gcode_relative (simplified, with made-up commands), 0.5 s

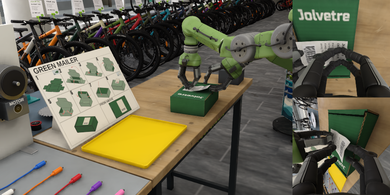R 477 -48 942, 73 23 -64, -61 -20 -77, 25, tips 19 -19 147, 18 22 147, -18 19 147, -18 -19 147. L 571 -42 924, 4 0 -100, 99 9 4, 0, tips 19 4 145, 18 -6 145, -18 -4 145, -18 5 145. Base. Camera 22 1165 1341, 51 -79 -34, -85 -53 -4

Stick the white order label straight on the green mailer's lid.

T1 G91 G1 X-37.6 Y-3.0 Z1.4 A0.1 B-0.3 C-6.0 S23.5
T1 M100 (index) 0.0 -3.5 0.3
T2 G91 G1 X-0.3 Y-0.2 Z0.2
